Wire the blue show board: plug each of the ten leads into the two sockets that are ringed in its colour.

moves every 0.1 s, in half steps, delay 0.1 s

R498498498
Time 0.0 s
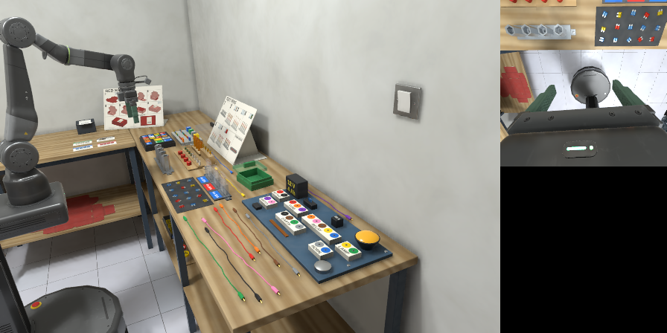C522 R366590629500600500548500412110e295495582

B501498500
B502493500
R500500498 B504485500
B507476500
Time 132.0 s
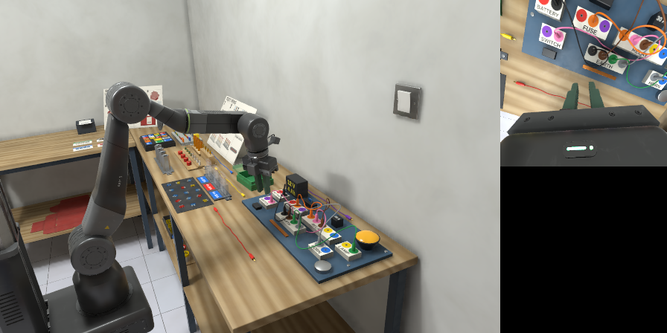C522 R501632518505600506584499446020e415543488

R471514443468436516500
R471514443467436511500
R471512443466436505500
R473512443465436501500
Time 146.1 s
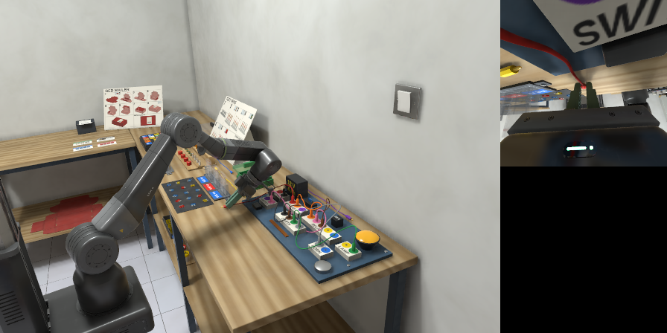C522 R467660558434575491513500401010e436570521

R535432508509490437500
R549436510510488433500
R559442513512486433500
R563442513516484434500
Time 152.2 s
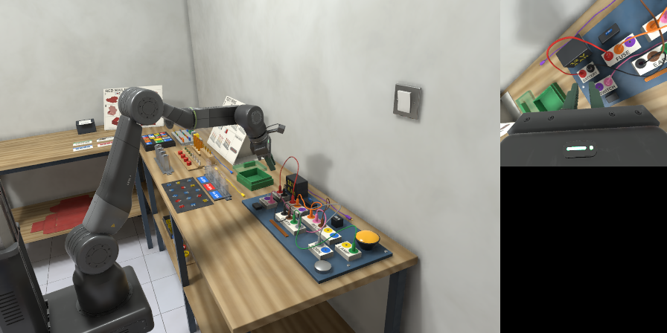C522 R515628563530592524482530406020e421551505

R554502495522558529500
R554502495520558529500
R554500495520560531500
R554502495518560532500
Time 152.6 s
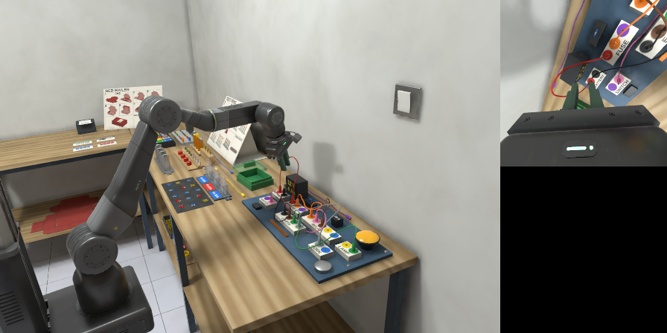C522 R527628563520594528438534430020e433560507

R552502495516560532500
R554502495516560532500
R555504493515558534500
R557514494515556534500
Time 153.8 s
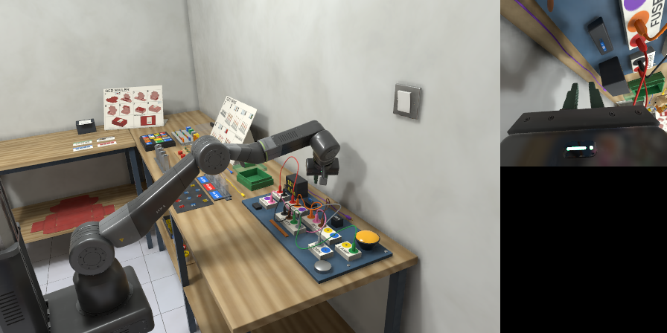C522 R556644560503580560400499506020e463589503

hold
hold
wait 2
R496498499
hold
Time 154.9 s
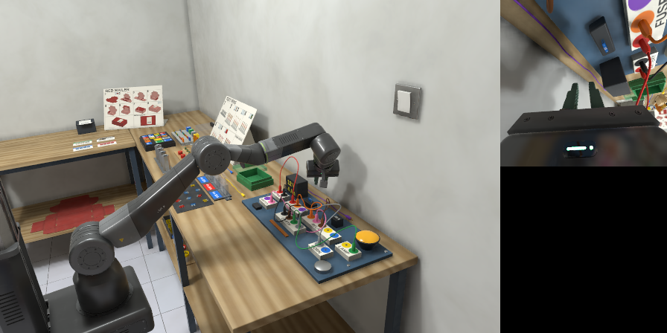C522 R556647562503578563400500506020e463591503

R499548535513500499500
R498544530510502500500
R498540526506502499500
R499532522504500499500
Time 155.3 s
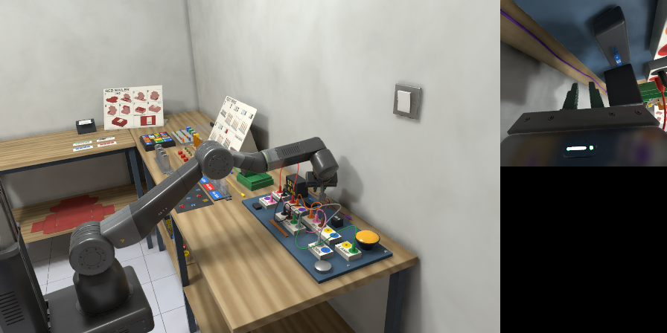C522 R556658570504573568400499507020e465595506

R501526516504500499500
R499520512
R498512508502500500500
R499504506
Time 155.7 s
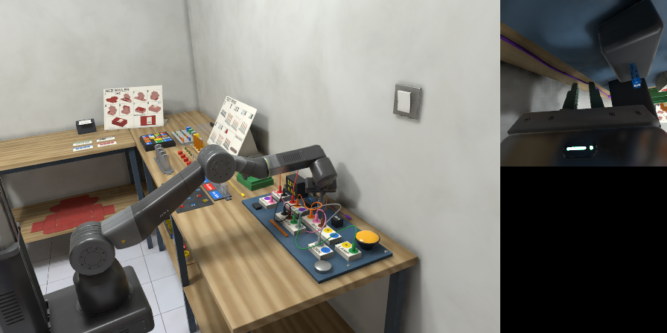C522 R556664573504571570400500507020e466598507

hold
hold
hold
R498500500500500500480
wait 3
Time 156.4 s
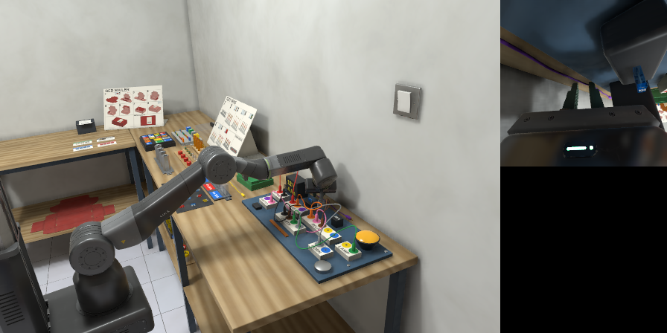C522 R556664574504571570400500507020e466599507

hold
hold
R496488501496498499500
R496466499490498498500
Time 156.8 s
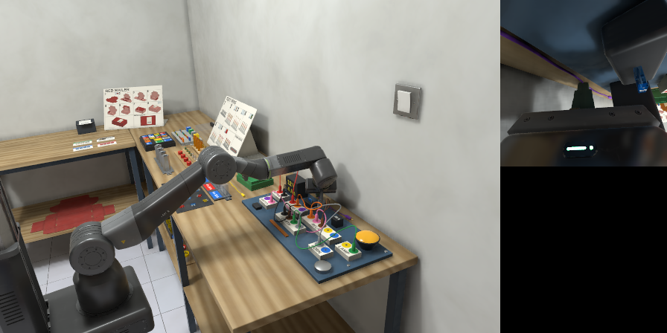C522 R556663574504572570400500506000e466598507

R498438500483496492500
R498412500479490485500
R496398499476480470500
R498392498475468454500
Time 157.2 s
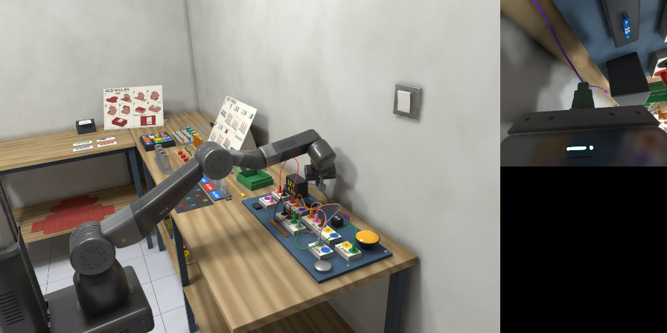C522 R556647573508580559401512497000e462594510

R498396498477460444500
R499404496478454440500
R497408497478452438500
R498410498476454440500
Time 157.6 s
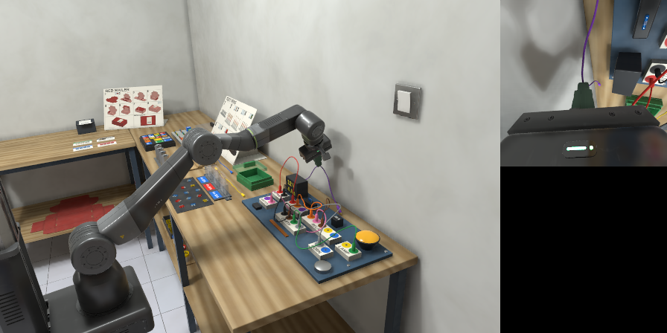C522 R556626573526582551421548463000e453581511

R498412498474456441500
R498414498471456443500
R497412497467456444500
R497412497463456443500
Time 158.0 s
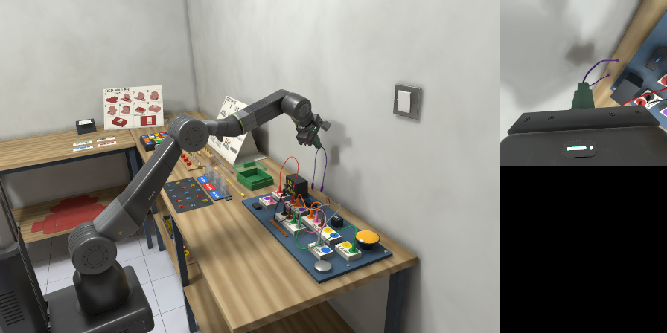C522 R556608573544577546463562431000e444571511

R498412498461458445500
R498412498460460447500
R497412497458460448500
R497412495454462449500
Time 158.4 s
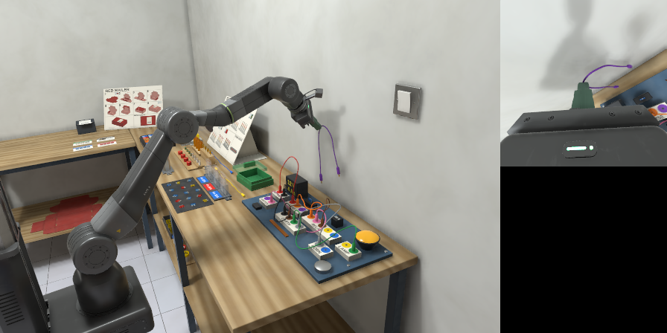C522 R556589572560569540510543410000e438565511

R482414490453464453500
R454420484451468461500
R420434471458474479500
R391462462471486502500
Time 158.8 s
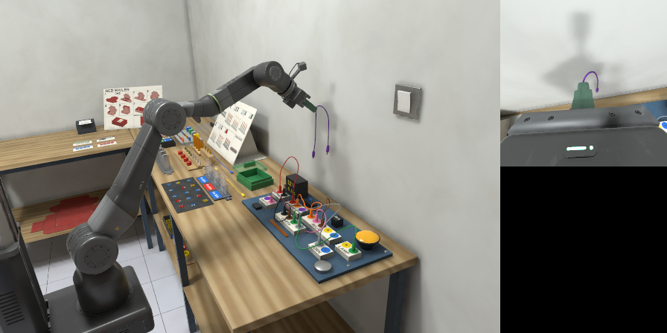C522 R547573569569564533539505408000e427556508

R377486455480494518500
R369496454485498523500
R369500454488500526500
R367500453490502529500
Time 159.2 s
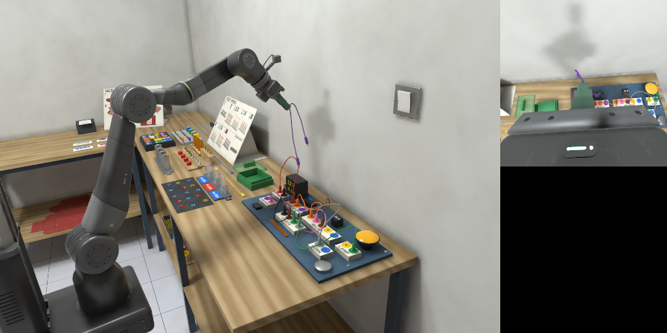C522 R520571560559576526542499409000e409543497

R367500453487502530500
R366500455487500530500
R366500455488500528500
R365500453488502528500
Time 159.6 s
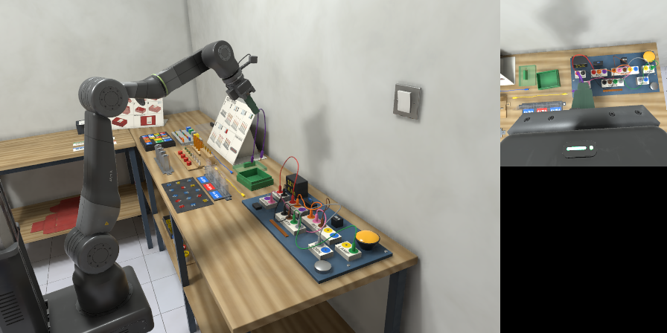C522 R493571550543588519542499409000e394537486

R365502453487502530500
R367504453487502530500
R374522457487500530500
R386550461487500530500
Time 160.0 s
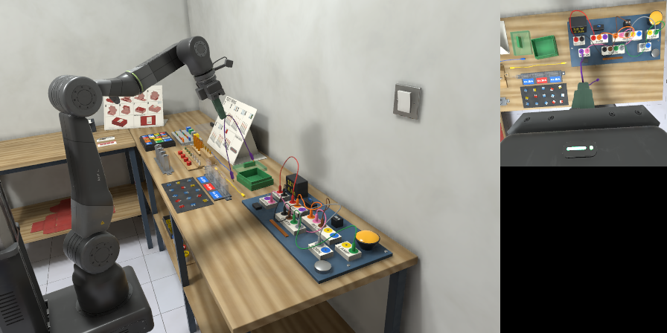C522 R465573541525596510542499409000e382534476

R416584472490502529500
R454612484491502525500
R486628489491502521500
R501630484492500517500
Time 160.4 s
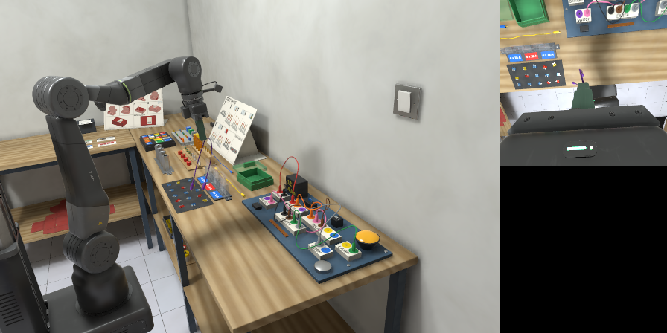C522 R454595536508600503541500409000e380534473

R514620464495500515500
R525608440495500513500
R536594420493500513500
R540582406494500511500
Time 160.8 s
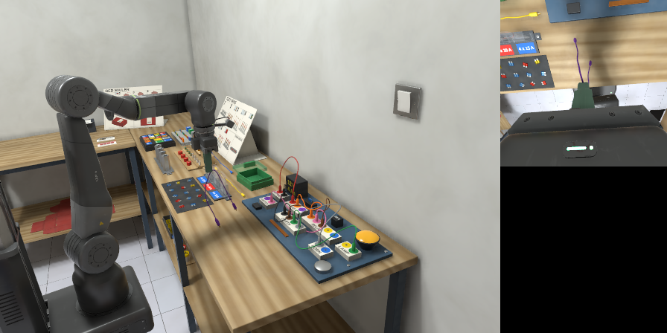C522 R458619525497600499541500409000e385535477

R544576401496500511500
R544572399496500511500
R546572401494500511500
R546572401494500511500
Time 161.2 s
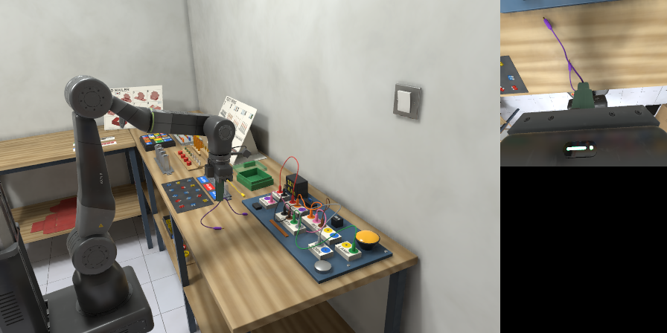C522 R468635504488599496541501409000e396536479

R544574401494500511500
R544574401494500509500
R542570407494500509500
R538564418494500507500
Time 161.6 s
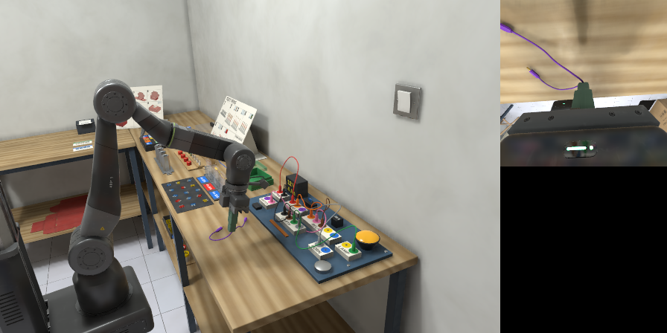C522 R477651483480598492541501409000e413541480

R531556433495500505500
R524548446495500503500
R517538459
R513530470498500502500
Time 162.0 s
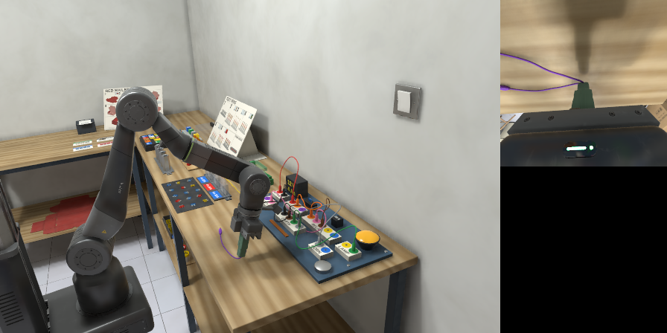C522 R483661471477597490541500409000e425546478

R508518481
hold
hold
hold
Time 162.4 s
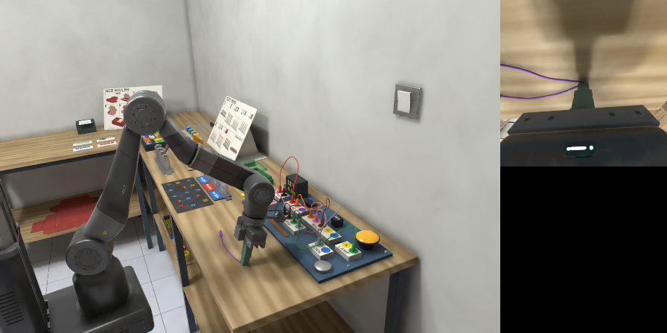C522 R484664469476596489541500409000e427548477

hold
hold
hold
hold
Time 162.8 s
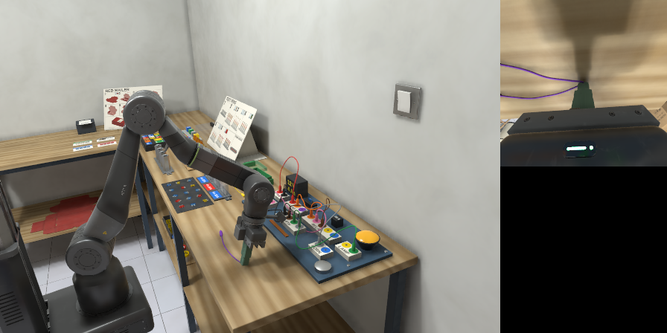C522 R484664469476597489541500409000e427548477

hold
hold
hold
hold
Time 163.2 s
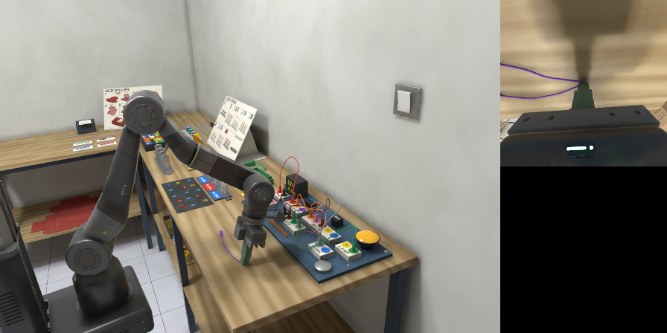C522 R484664469476597489541500409000e427548477

hold
hold
hold
hold
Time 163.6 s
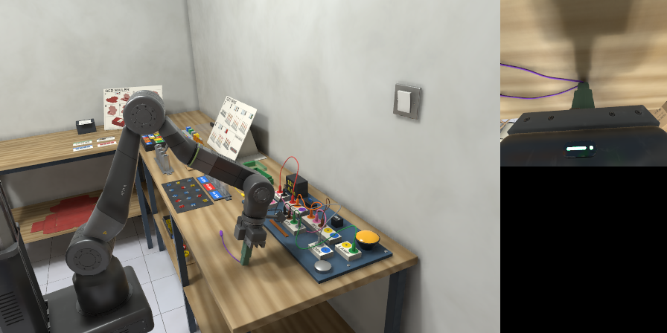C522 R484664469476597489541500409000e427548477

hold
R498500500500500500520
hold
hold
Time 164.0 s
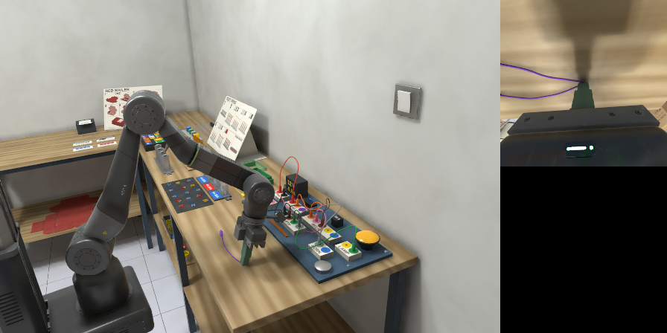C522 R484664469476596489541500409000e427548477

hold
hold
hold
hold
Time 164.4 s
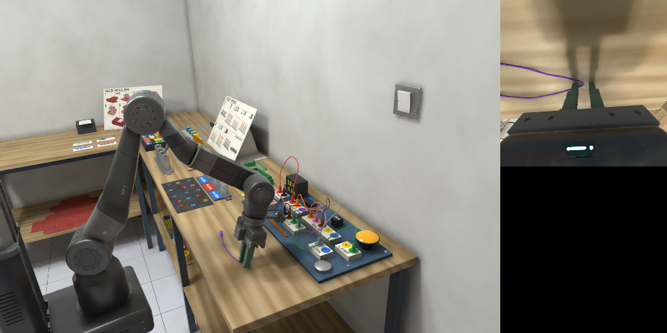C522 R484664469476596489541500409020e427548477

R497482503500504500500
R498458508500510500500
R498442518500528502500
R498440528499548506500
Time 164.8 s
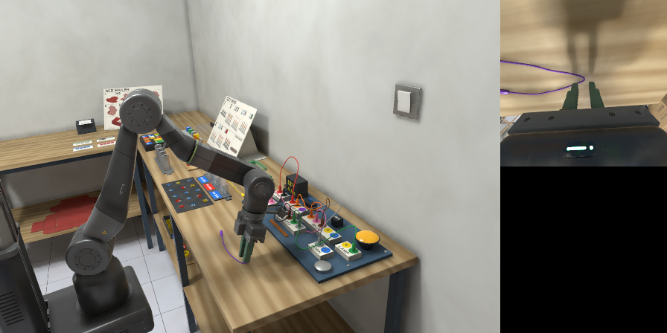C522 R484657470475596492532500405020e424546477

R498450536498560508500
R499466541498564510500
R499478543500566508500
R499482541502566509500
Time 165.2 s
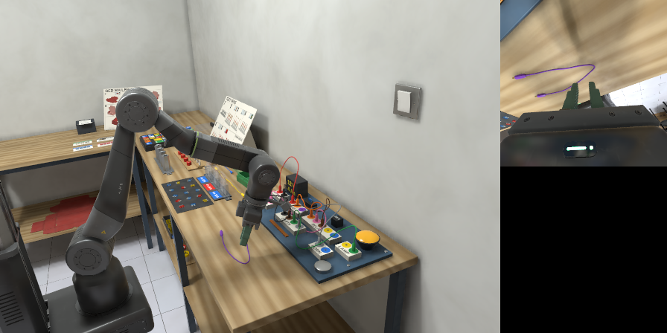C522 R484649479468595504486499401020e423546477

R498480540505566507500
R498482540505566507500
R498482540505566507500
R499480541505566507500
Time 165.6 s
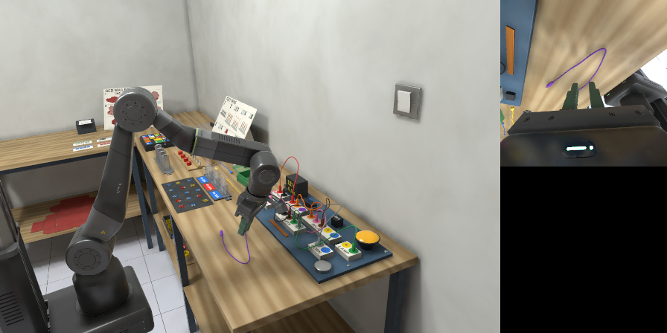C522 R484645488469592522441500419020e422544476

R499480541507566506500
R499480541507566506500
R498484540509564506500
R499488543513564505500
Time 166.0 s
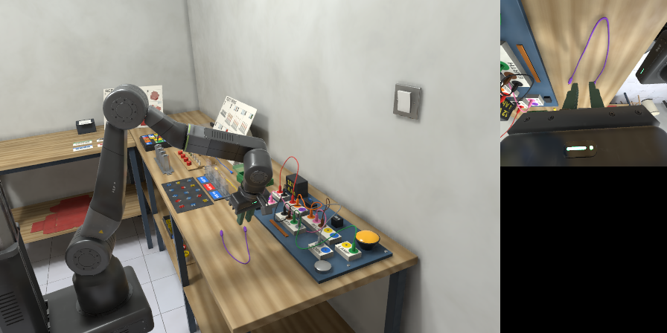C522 R484642496480590540410500455020e415542474

R498506540523556507500
R498526538535544508500
R502542531541528507500
R501546523541514507500
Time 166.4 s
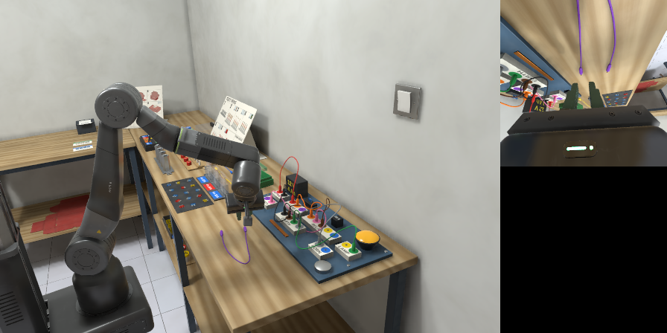C522 R484646504492577563401500487020e416542472

R499542516536504504500
R497532512528502502500
R499518506516500501500
R498506502506500501500
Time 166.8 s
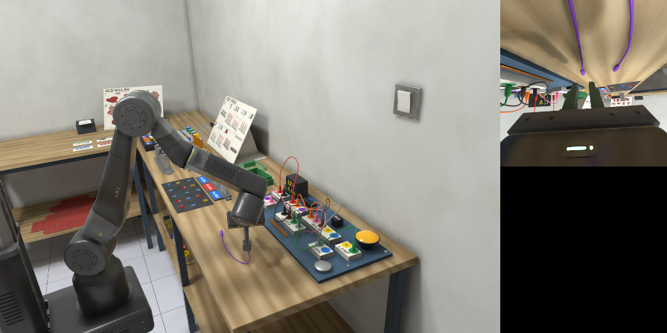C522 R485654507492562578401500490020e427547469

R498500502502500500500
hold
hold
R496508509
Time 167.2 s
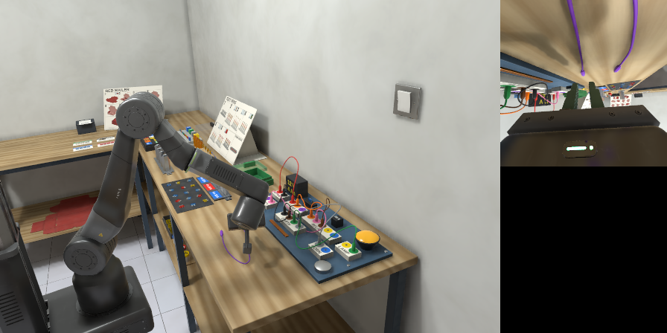C522 R485654507492562578401500490020e427547469

R495524525504500499500
R495532534506500499500
R497530532506500501500
R497524526504500501500
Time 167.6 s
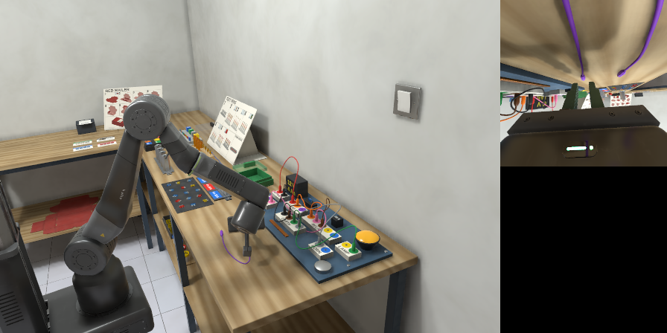C522 R484660513491559580401500490020e432550471

R495522522
R494518517502500500500
R496512511
R499506506
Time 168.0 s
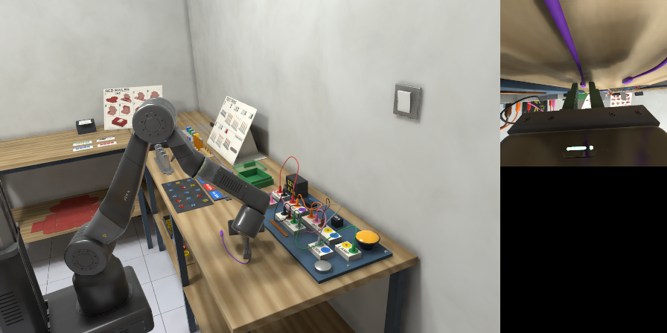C522 R484663517491558581401500489020e435552472

hold
hold
R499504504500500500480
hold
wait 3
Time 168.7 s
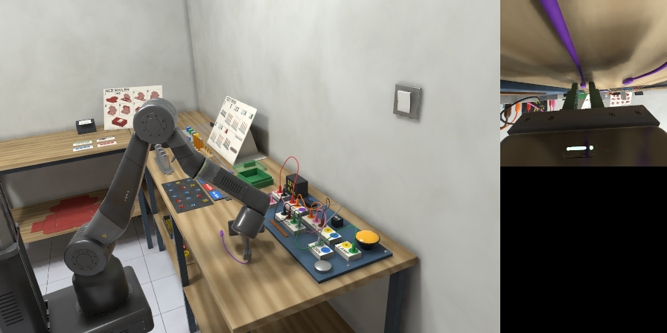C522 R484663517491557582401500490017e435552472

hold
R497500503496500499500
R497484503484496499500
R502464502470492496500
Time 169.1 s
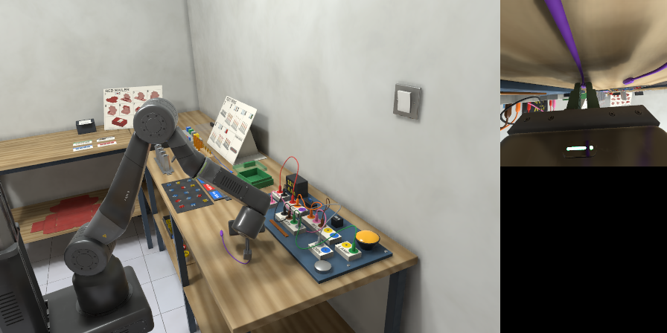C522 R484663517491559580401500489010e433551473

R509444504457482491500
R518438510447472489500
R527442518446464484500
R533452519451458481500
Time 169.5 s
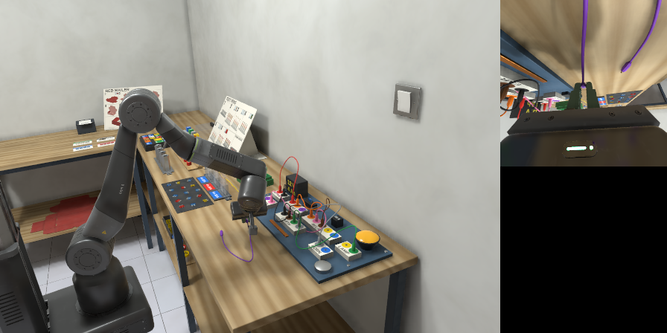C522 R487652518485582555404500474010e422545481

R533458519457452481500
R532460521459450479500
R534460522462450476500
R534460522465450472500
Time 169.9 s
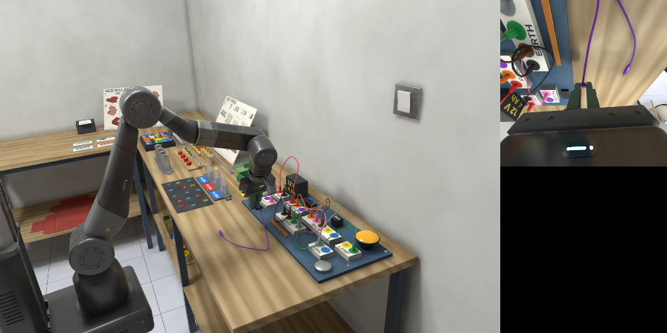C522 R494643523485597521419500442010e421547490

R535462520468450467500
R535462520471450463500
R533460519475450462500
R535460520478450460500
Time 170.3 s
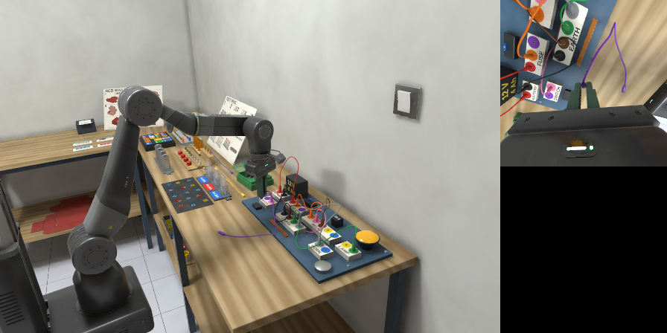C522 R502635527507600496446500416010e417546496

R535460520482450459500
R537464520486450458500
R543472519491450457500
R551488519495454458500
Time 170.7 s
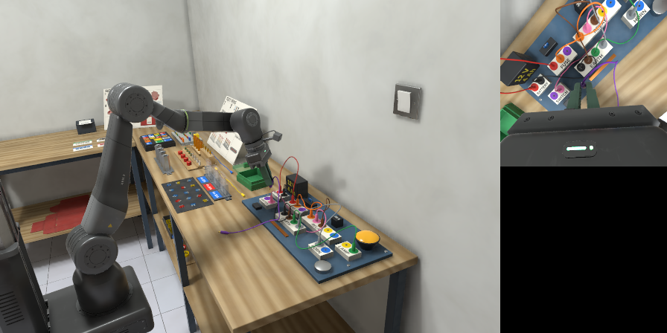C522 R510627532538592492480500402010e410543495

R560522515498466469500
R565550510500480480500
R563564503500490490500
R551564501
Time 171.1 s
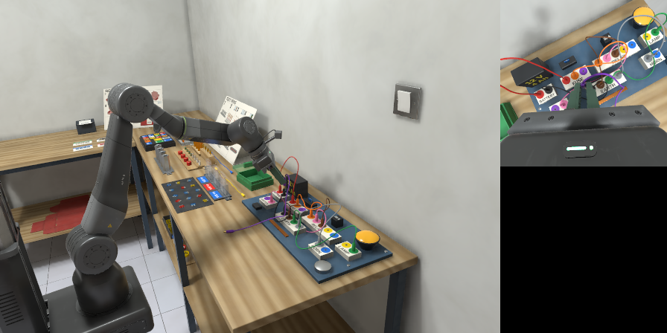C522 R523633535557582501502500400010e417547498

R539558498
R531550498
R525540499
R518534500
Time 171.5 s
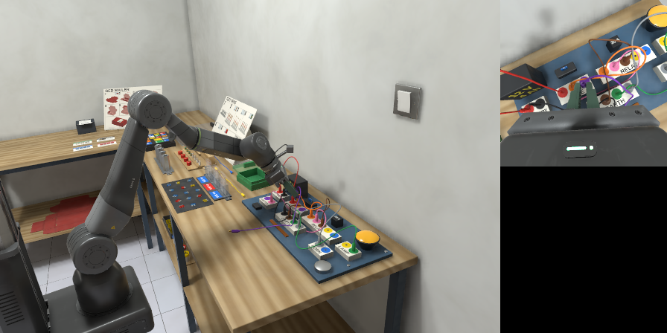C522 R532645535557582501503500400010e426553502

R513526499
R508518500
R502508498
hold
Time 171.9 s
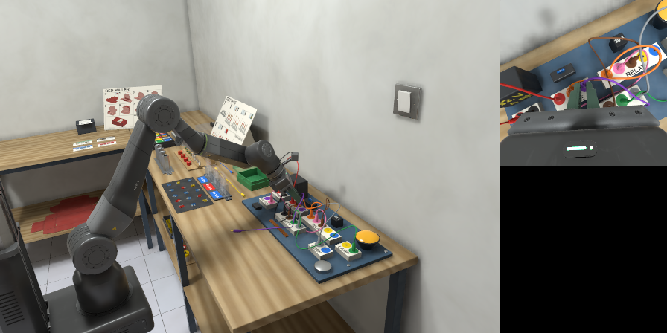C522 R534650535557582501503500400010e429555503

hold
hold
hold
hold
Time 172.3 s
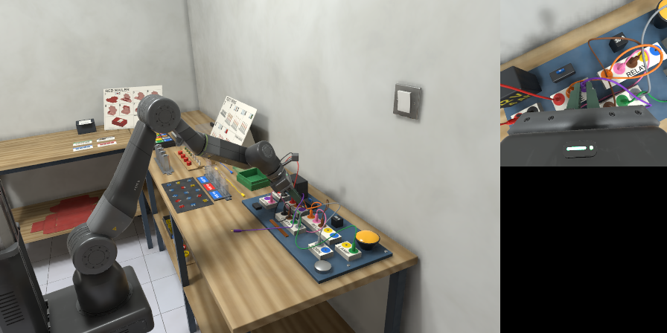C522 R534650535557582501503500400010e429555503

R500504498
R502508498
R502510498
R500512500
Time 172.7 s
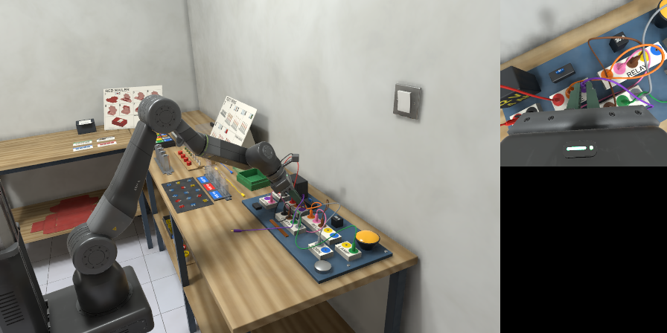C522 R535652535557582501503500400010e430556503

R498516500
R498520500
R498528500
R498532500
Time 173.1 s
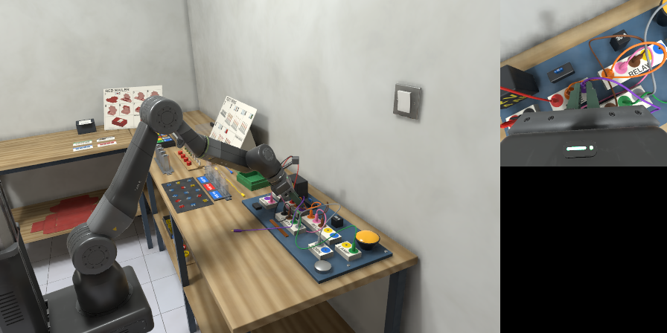C522 R535654535558581501503500400010e431556504

R498532500
hold
R498510500
R498502500
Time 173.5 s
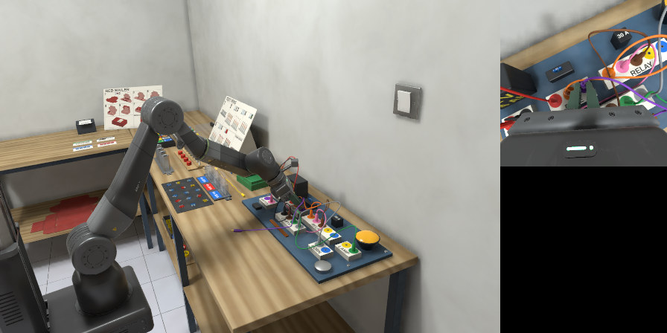C522 R535655535559581502503500400010e431557504

R498500500
hold
hold
hold
